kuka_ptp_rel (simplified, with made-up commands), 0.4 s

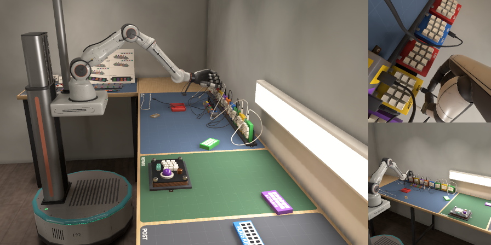R joints -12 50 88 24 -47 -79, 930 102 133, 82 -54 -18, 55 84 0, 0, tips 24 54 155, 26 78 156, 9 64 89, -14 61 79, -32 59 72. Torso joints 498. Base. Camera 419 -1955 659, 12 93 -35, 99 -12 1

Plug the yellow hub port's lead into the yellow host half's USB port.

PTP_REL {A1 0.03, A2 0.44, A3 -0.05, A4 -0.01, A5 -0.42, A6 0.27}
